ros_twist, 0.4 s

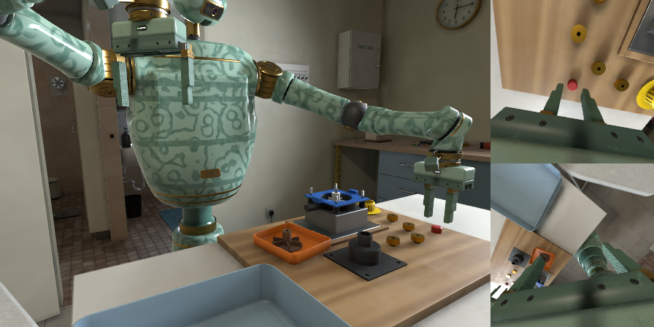R 413 -190 337, 0 0 -100, -64 -77 0, 110. L 543 425 62, -1 0 -100, -100 -3 1, 35. Base. Camera 946 -285 309, -88 44 -17, 45 89 -2

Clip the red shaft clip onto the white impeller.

right_twist: {linear: {x: 0.000, y: 0.000, z: 0.000}, angular: {x: 0.00, y: 0.00, z: 0.00}}
right_gripper: {position: 0.110}
left_twist: {linear: {x: -0.002, y: 0.000, z: -0.032}, angular: {x: 0.00, y: 0.00, z: 0.00}}
left_gripper: {position: 0.035}
cmd_vel: {linear: {x: 0.000, y: 0.000}, angular: {z: 0.000}}
